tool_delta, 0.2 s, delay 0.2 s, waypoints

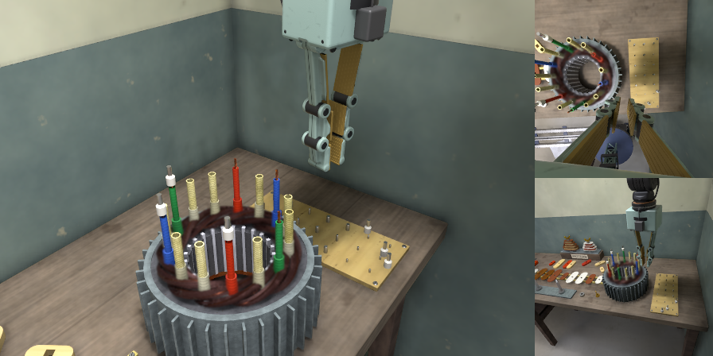R 83 314 591, -1 100 0, 75 1 66, 18. Camera 565, -1 52 85, 100 1 0

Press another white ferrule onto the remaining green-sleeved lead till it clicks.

R459564564499499509500
